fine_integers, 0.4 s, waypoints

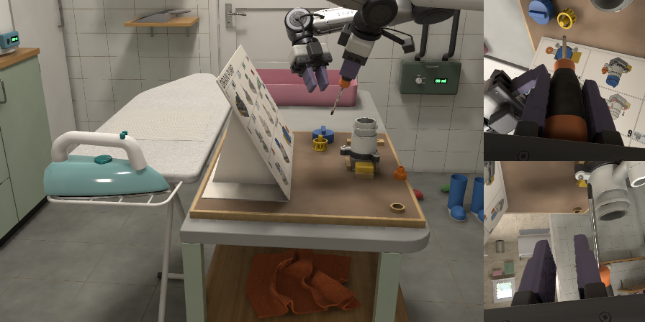R 485 -101 209, -63 24 -74, -36 -93 0, 22. L 383 -99 268, 48 -18 -86, -41 82 -40, 29. Base. Camera -378 854 523, 72 -59 -38, -64 -77 -1
48472,-10140,20913,-27652,5162,10724,2176,38288,-9854,26839,-7158,25810,-4312,2880,0,0,0

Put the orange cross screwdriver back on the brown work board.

48477,-10144,20913,-27657,5160,10720,2177,39373,-7278,24285,-13053,22336,-7453,15,-4,1,3
